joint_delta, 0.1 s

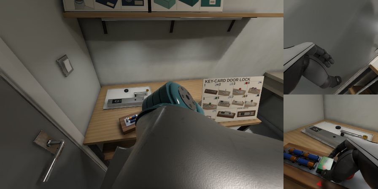R joints -45 -1 71 116 89 -61 -5, 128 -503 882, 48 42 -77, 64 -77 -2, 20, tips 14 23 124, 17 70 125, 7 45 63. L joints -42 -1 36 85 123 -81 -48, 117 267 790, 34 -92 -18, -94 -35 -1, 38, tips 15 -20 124, 21 -74 125, 4 -74 125. Torso joints 331. Base. Head -76 40. Camera 81 -82 1395, 19 -74 -65, -97 -25 0

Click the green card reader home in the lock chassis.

R500501502495510495495485t504537485i504464485m500500499 L499500500501500500500501t500501500i500500500m500500500 B500500500
